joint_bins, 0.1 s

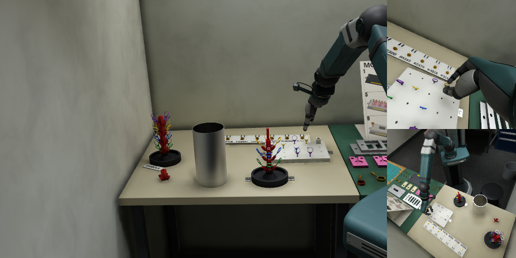R joints 28 42 87 18 30, 661 -285 90, 14 27 -95, 62 -78 -12, 4, tips 15 33 124, 16 60 125, 6 44 74. Torso joints 577. Base. Camera -373 868 653, 79 -51 -34, -57 -82 -8

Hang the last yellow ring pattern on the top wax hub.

128 133 126 123 122 11 128 128 128 128 128 128 128 128 128 128 128 128 128
